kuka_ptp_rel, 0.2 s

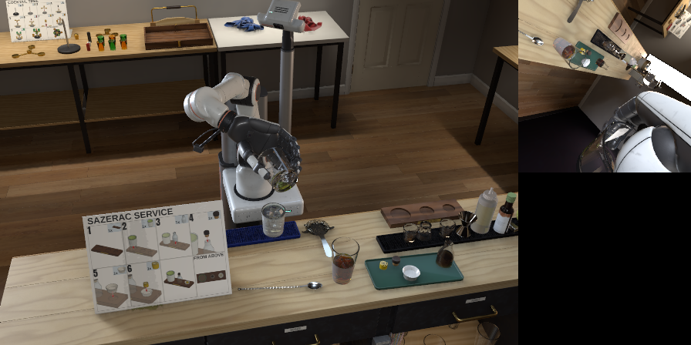R joints 27 13 62 31 105 152, 707 -60 471, 95 26 -20, -32 85 -41, 64, tips 21 22 176, 31 106 178, 5 108 178, -17 98 173, -39 101 155. Torso joints 578. Base. Camera 1838 -347 1305, -80 17 -58, 20 98 0

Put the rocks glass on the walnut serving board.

GRIP(48.7)
